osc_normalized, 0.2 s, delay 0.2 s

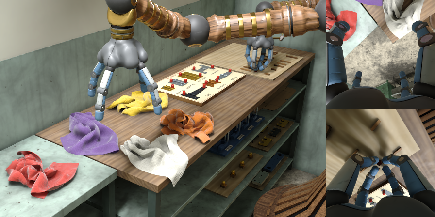R 465 -306 37, 0 0 -100, 9 100 0, 21, tips 0 -20 179, 20 0 179, 0 20 179, -21 0 178. L 520 799 259, 0 0 -100, 0 -100 0, 195, tips 0 110 179, 110 0 179, 0 -110 179, -110 0 179. Base. Camera -95 1694 746, 43 -79 -43, -87 -49 2

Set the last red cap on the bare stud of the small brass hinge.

[0.014, -0.008, -0.009, 0.000, 0.000, 0.000, 0.77, 0.000, 0.000, 0.000, 0.000, 0.000, 0.000, 0.000, 0.000, 0.000, 0.000, 0.000, 0.000, 0.000, 0.000, 0.000, 0.000, 0.000, 0.000, -1.00, 0.000, 0.000, 0.000, 0.000, 0.000, 0.000, 0.000, 0.000, 0.000, 0.000, 0.000, 0.000, 0.000, 0.000, 0.000]
